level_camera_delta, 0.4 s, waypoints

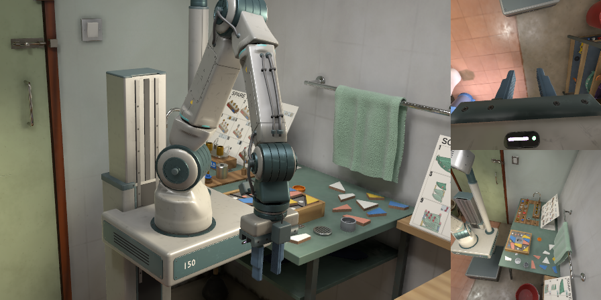R 98 535 939, 0 100 -1, 81 1 59, 37. Base. Camera 717, 1 29 96, 100 -3 0

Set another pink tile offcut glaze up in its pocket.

R499500501500500500500 B510500503
